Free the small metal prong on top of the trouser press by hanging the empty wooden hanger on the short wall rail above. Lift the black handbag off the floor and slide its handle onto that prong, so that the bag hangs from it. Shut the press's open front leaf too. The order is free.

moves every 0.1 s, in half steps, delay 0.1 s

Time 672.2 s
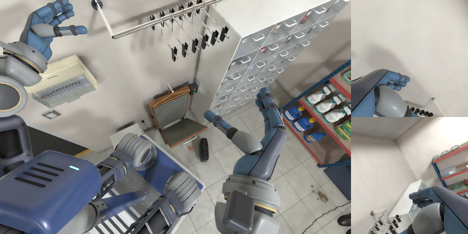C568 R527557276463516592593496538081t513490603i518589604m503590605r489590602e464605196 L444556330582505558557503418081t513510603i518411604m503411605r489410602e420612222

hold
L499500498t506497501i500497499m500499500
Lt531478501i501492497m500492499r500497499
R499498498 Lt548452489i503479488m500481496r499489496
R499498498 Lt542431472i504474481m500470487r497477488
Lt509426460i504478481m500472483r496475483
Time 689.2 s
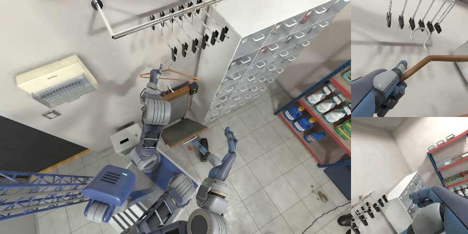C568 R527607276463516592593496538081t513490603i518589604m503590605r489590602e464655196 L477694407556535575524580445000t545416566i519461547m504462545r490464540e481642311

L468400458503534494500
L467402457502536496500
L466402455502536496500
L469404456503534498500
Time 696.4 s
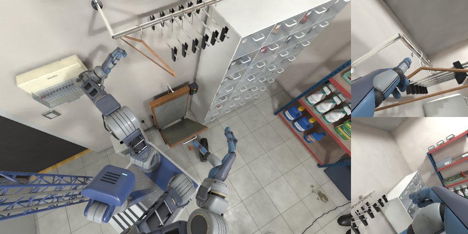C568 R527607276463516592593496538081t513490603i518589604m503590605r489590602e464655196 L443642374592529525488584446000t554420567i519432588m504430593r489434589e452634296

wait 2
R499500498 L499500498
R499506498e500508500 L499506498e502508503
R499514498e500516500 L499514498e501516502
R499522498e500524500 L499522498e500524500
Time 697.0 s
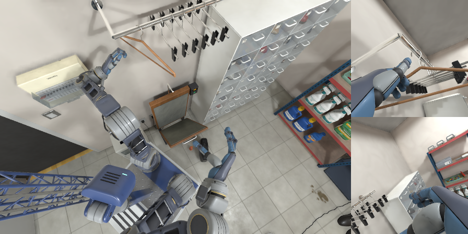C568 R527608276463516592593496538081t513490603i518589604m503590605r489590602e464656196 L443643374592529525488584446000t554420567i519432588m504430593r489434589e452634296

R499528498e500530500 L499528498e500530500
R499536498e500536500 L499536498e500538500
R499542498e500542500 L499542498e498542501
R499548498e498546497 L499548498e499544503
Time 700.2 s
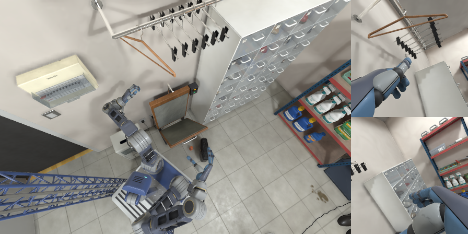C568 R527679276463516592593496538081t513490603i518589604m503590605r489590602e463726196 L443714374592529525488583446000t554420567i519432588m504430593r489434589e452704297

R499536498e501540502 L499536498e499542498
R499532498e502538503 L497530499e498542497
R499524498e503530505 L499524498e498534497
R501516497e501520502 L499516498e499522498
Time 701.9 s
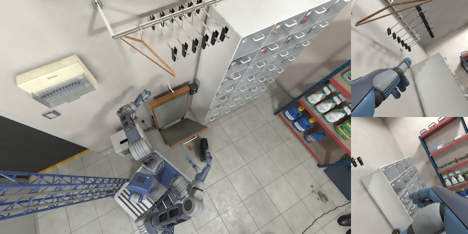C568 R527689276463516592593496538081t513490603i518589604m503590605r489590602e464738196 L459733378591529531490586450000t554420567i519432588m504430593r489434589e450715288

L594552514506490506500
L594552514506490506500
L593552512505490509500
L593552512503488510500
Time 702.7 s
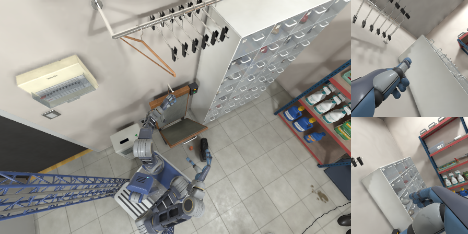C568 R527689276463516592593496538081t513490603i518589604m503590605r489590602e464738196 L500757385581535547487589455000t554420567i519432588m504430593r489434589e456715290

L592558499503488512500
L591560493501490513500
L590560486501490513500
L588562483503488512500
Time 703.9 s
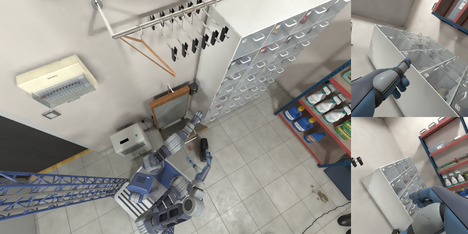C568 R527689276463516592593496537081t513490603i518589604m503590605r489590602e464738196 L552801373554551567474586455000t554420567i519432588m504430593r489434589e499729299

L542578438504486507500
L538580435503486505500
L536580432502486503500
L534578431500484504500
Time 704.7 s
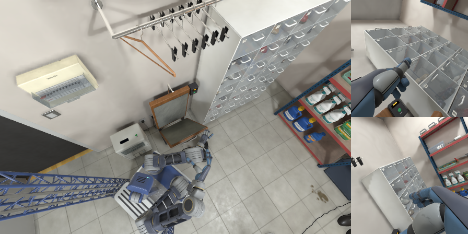C568 R527689276463516592593496537081t513490603i518589604m503590605r489590602e464738196 L569836346533554578478584451000t554420567i519432588m504430593r489434589e530755285

L518592459494484501500
L505600485496490500500
L493600511498494501500
L482588532
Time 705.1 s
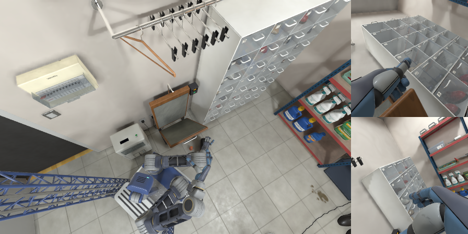C568 R527689276463516592593496538081t513490603i518589604m503590605r489590602e464738196 L573856337524557579484582445000t554420567i519432588m504430593r489434589e539772281

L476568542
L478542541
L484520532
L490504518
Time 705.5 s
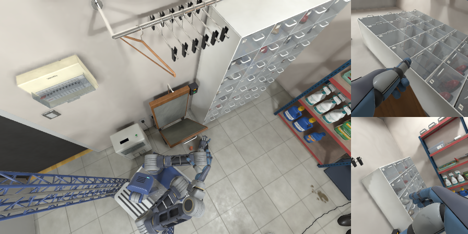C568 R527689276463516592593496538081t513490603i518589604m503590605r489590602e464738196 L568872345523557579484582445000t554420567i519432588m504430593r489434589e543787286

hold
hold
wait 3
L498498501
hold
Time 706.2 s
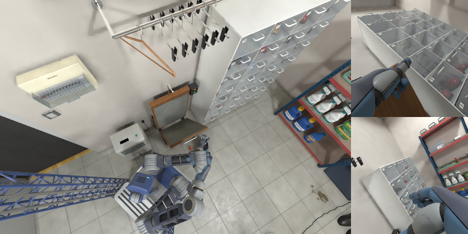C568 R527689276463516592593496538081t513490603i518589604m503590605r489590602e464738196 L567873347523557579484582445000t554420567i519432588m504430593r489434589e543787287

hold
hold
L494488513
L486478527
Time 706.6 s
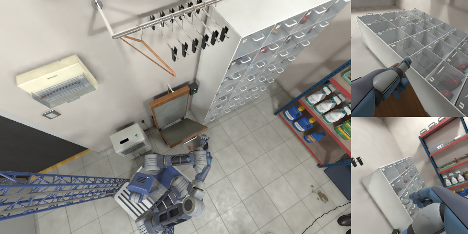C568 R527689276463516592593496538081t513490603i518589604m503590605r489590602e464738196 L567872348523557579484582445000t554420567i519432588m504430593r489434589e543787287

L479468538499496498500
L476462547500494500500
L474458555500494500500
L466450569502490499500
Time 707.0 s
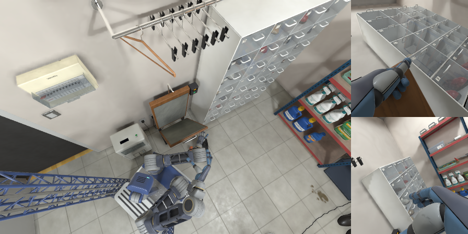C568 R527689276463516592593496538081t513490603i518589604m503590605r489590602e464738196 L563866356521557579485582445000t554420567i519432588m504430593r489437589e541782291

L464446577499488498500r499497500
L462446581497488499500r499496499
L460448582497488499500
L458452583498488501500r498495499
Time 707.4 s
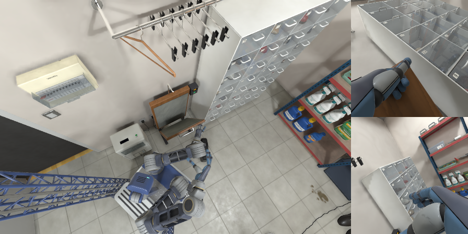C568 R527689276463516592593496538081t513490603i518589604m503590605r489590602e464738196 L555856370514557581490582444000t554420567i519432588m504430593r490437589e538774298

L458454586498488501500r498495500
L456456587499486498500r498495500
L458460586499486498500r498494501
L457464584500488500500
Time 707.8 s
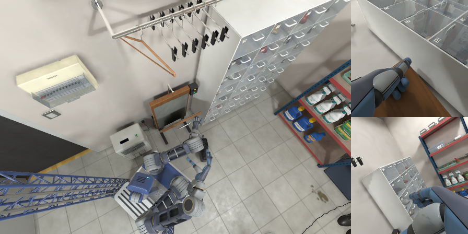C568 R527689276463516592593496538081t513490603i518589604m503590605r489590602e464738196 L547848387507557582496582443000t554420567i519432588m504430593r489437588e532768307

L458468583500488500500r498493501
L457472581500488500500r498492501
L460476577499488498500r498492502
L463478571499490498500
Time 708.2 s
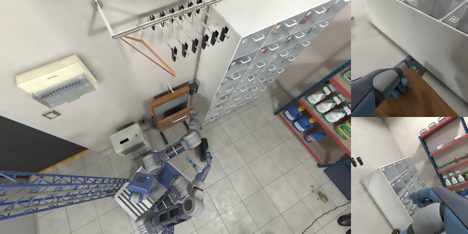C568 R527689276463516592593496538081t513490603i518589604m503590605r489590602e464738196 L538843404499557582500582443000t554420567i519432588m504430593r489435588e528765315

L468484563500490500500
L471486557500492500500
L474490550500494500500
L478492541500494500500r500498500
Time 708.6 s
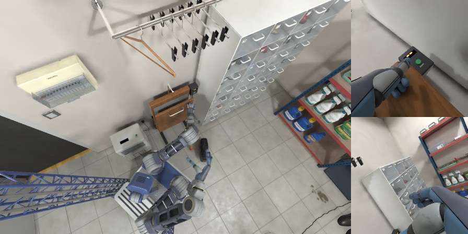C568 R527689276463516592593496538081t513490603i518589604m503590605r489590602e464738196 L532840416494557582504582443000t554420567i519432588m504430593r488430590e524765322

L483496531r501503499
L486496524499496498500r501505499
L492496514
Lr501502500
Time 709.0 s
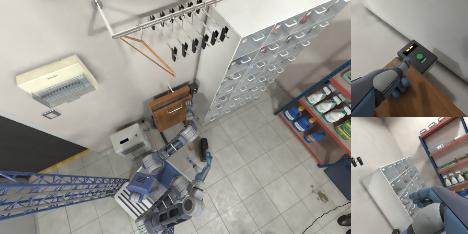C568 R527689276463516592593496538081t513490603i518589604m503590605r489590602e464738196 L528840422491558581506582443000t554420567i519432588m504430593r488433588e522767326

Lr501501501
L497500502500500500500
L500498500
L506498487
L514498469m500499501
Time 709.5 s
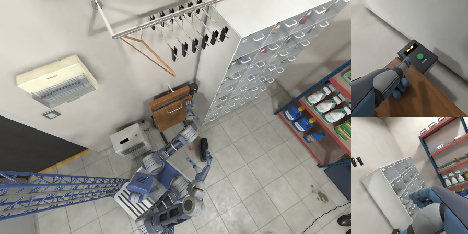C568 R527689276463516592593496538081t513490603i518589604m503590605r489590602e464738196 L528839423491557582506582443000t554420567i519432588m504430593r489434589e522767326

L527500447497504499500
L533504434496506498500
L532514432492512498500
L526524438486520496500
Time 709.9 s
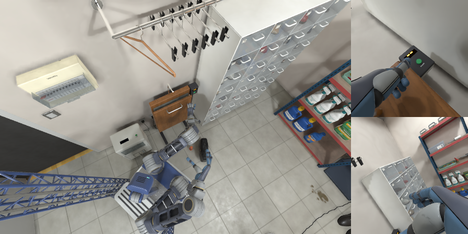C568 R527689277463516592593496538081t513490603i518589604m503590605r489590602e464738196 L534840413493558581505581442000t554420567i519432588m504429594r489434589e524764320

L518530452483526494500
L512534465483528494500
L507536473482530492500
L507540473480530493500
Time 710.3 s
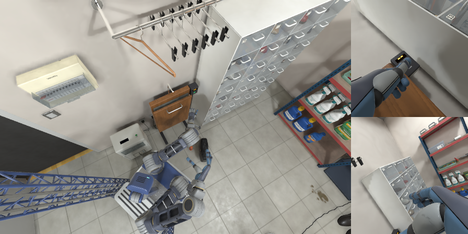C568 R527689276463516592593496538081t513490603i518589604m503590605r489590602e464738196 L539847402509567574497574433000t554420567i519432588m504429594r489434589e524761318

L509542469480530493500
L510546466482528492500
L509548464482528492500
L510550462482530492500
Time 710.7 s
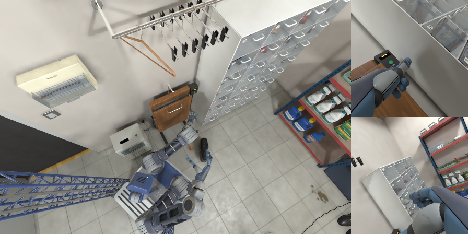C568 R527689276463516592593496538081t513490603i518589604m503590605r489590602e464738196 L542857396528576559485564425000t554420567i519432588m504429594r489434589e522762323

L512554461482530490500
L513558460482530490500
L512558458482530490500
L512560458484530489500
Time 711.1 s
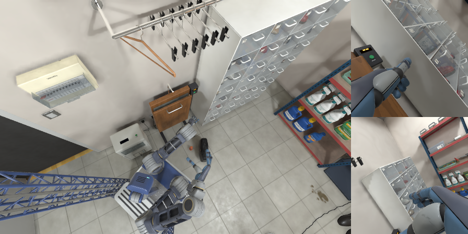C568 R527689276463516592593496538081t513490603i518589604m503590605r489590602e464738196 L545869387544580541472555422000t554420567i519432588m504429594r489434589e520768330

L513562455484530489500
L515564454484530489500
L515564454484530489500
L514566452486530488500
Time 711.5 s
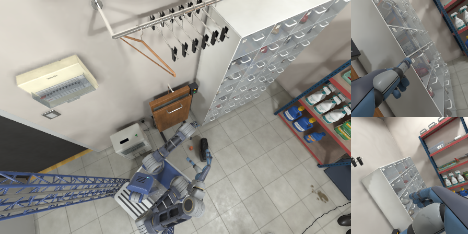C568 R527689276463516592593496538081t513490603i518589604m503590605r489590602e464738196 L549883377557579520459549423000t554420567i519432588m504429594r489434589e520780337

L514566452486530488500
L515566451486530488500e504580511
L515566451486530488500
L514566450486530485500
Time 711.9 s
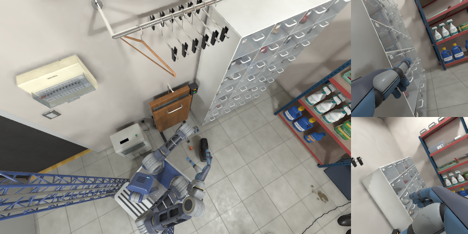C568 R527689276463516592593496538081t513490603i518589604m503590605r489590602e464738196 L553897366567575498447545428000t554420567i519432588m504429594r489434589e520797342

L514566450486528485500
L515564451486528485500
L516562453487530487500
L515560454487530487500
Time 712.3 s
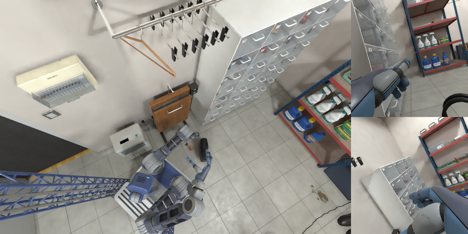C568 R527689276463516592593496538081t513490603i518589604m503590605r489590602e464738196 L557911354571565475437545436000t554420567i519432588m504429594r489434589e519815343

L512552458489526486500
L511544463490522487500
L508532474492518491500
L506522483495512496500
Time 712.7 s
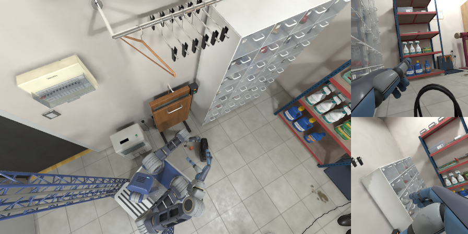C568 R527689276463516592593496538081t513490603i518589604m503590605r489590602e464738196 L560923345571555456430547446000t554420567i519432588m504429594r489434589e516832341

L502510492499506498500
hold
hold
hold
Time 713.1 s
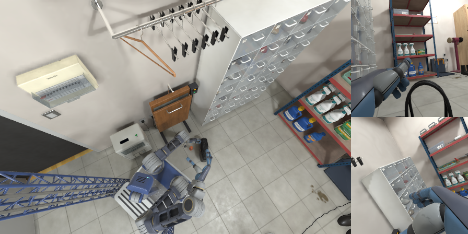C568 R527689276463516592593496538081t513490603i518589604m503590605r489590602e464738196 L560926342569553451428547449000t554420567i519432588m504429594r489434589e514837340

hold
hold
L501498502
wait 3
L516500500e507504491
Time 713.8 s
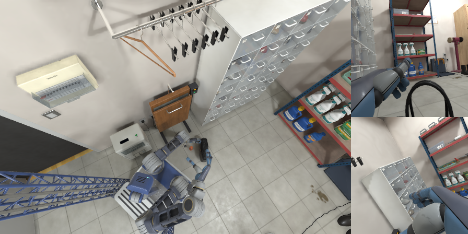C568 R527689276463516592593496538081t513490603i518589604m503590605r489590602e464738196 L561926342569553451428547449000t554420567i519432588m504429594r489434589e514837340

L535502500e511508484
L552504502
L562504503
L567506502499502498500
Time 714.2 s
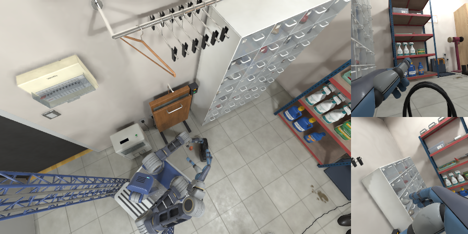C568 R527689276463516592593496538081t513490603i518589604m503590605r489590602e464738196 L569927343569553451428547449000t554420567i519432588m504429594r489434589e516838337

L567506502
L564508502
L559510498
L543518486
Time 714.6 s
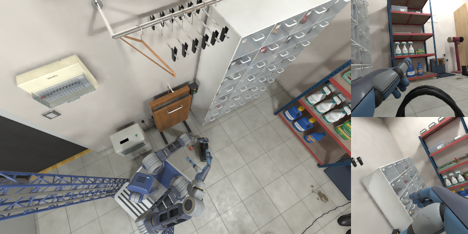C568 R527689276463516592593496538081t513490603i518589604m503590605r489590602e464738196 L583929344569552450428547450000t554420567i519432588m504429594r489434589e517843333

L523526477
L506526475
L499518479
L499508487
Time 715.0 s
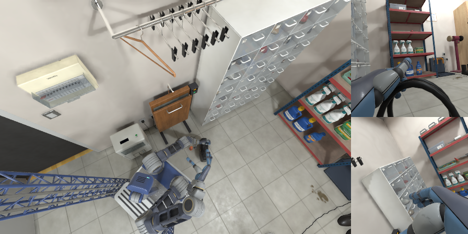C568 R527689276463516592593496538081t513490603i518589604m503590605r489590602e464738196 L588934340569552450428547450000t554420567i519432588m504429594r489434589e516850329

L500502496
hold
hold
Li500511494m500513493r500511493
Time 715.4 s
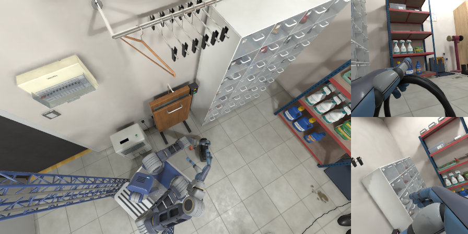C568 R527689276463516592593496538081t513490603i518589604m503590605r489590602e464738196 L588935339569552450428547450000t554420567i519432588m504429594r489434589e516851328

hold
Li499510494m500511493r500510493
Li499509492m500509492r500509492
Li500508492m500508491r500508492
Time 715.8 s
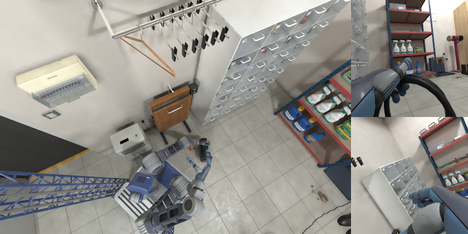C568 R527689276463516592593496538081t513490603i518589604m503590605r489590602e464738196 L588935339569552450428547450000t554420567i519444581m504442586r489446581e516851328

Li500507492m500508491r500507491
Li500505491m500506491r500499502
Li500505491m500506490
Li500505491m500506490
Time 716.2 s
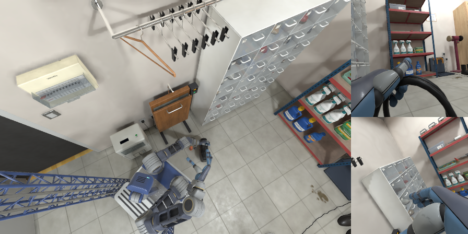C568 R527689276463516592593496538081t513490603i518589604m503590605r489590602e464738196 L588935339569552450428548450000t554420567i519453569m504452574r489452576e516851328

Li500505491m500506490
Li500501498m500505490
Li500500499m500500499r500502498
Li500500499m500500499
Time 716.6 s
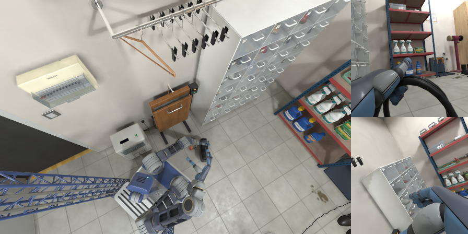C568 R527689276463516592593496538081t513490603i518589604m503590605r489590602e464738196 L588935339569552450428547450000t554420567i519457562m504459561r489450579e516851328

Lm500500498r501503497
Li500500498m500500497r501503496
Li500500498
Li500500498m500500497r500502498
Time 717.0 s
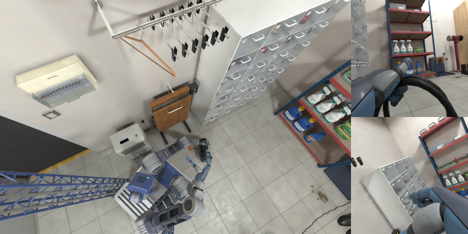C568 R527689276463516592593496538081t513490603i518589604m503590605r489590602e464738196 L588935339569552450428547450000t554420567i519458560m504458560r490453574e516851328

Li500500498r500502498
Li500500498r500502498
Li500500498m500500498r500502498
L500494500i500500498m500500498r500502498
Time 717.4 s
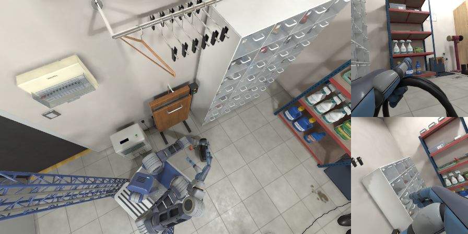C568 R527689276463516592593496538081t513490603i518589604m503590605r489590602e464738196 L588935338569552450428547450000t554420567i519458559m504458558r490456572e516851328

L500478500i500500498m500500498r500501498
L500460500r500502497
L501442502502502499500m500500498r500502497
L498434501t496498500i501500498m500500498r500502496
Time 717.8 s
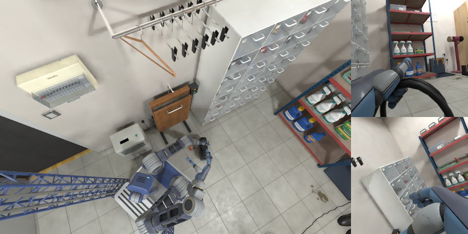C568 R527689277463516592593496538081t513490603i518589604m503590605r489590602e464738196 L588931338569552450428548450000t554420567i518459558m504458556r490458569e518847329

L499442503t494497499r500501496
L500456500i500500496m500499497r500501497
L499476498t497499500r500501497
L500488500501500502500t502501500m500499497r500501497
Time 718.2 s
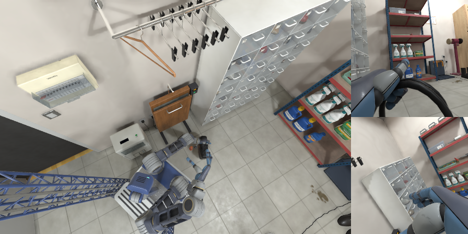C568 R527689276463516592593496538081t513490603i518589604m503590605r489590602e464738196 L587920338569552449428548450000t549417566i519461556m504458554r490459565e522834332

Lt505502501i501500497r500501497
Lm500499497r500501497
Li501500497m500499497r500501497
Li500500496m500499497r500501497
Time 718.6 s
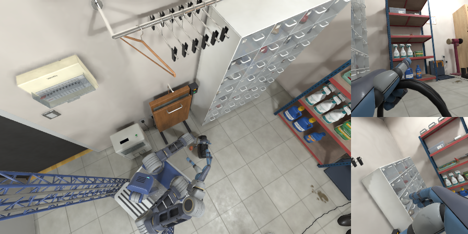C568 R527689276463516592593496538081t513490603i518589604m503590605r489590602e464738196 L588920338569552450428548450000t555420567i519462555m504458553r490461561e523833332

Lm500499497r500500497
L497498499m500499497r500500497
L497498499502500503500r500500497
Lm500499497r500500497
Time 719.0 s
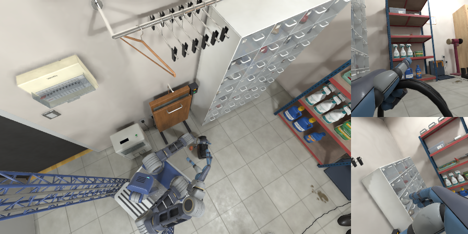C568 R527689276463516592593496538081t513490603i518589604m503590605r489590602e464738196 L587920338569552450428548450000t555420567i518462554m504459552r490461557e523834332

Li501499496m500499497r500500497
L500496500m500499497r500500497
L499486505501498502500m500499497r500500497
L496470514498492501500m500499497
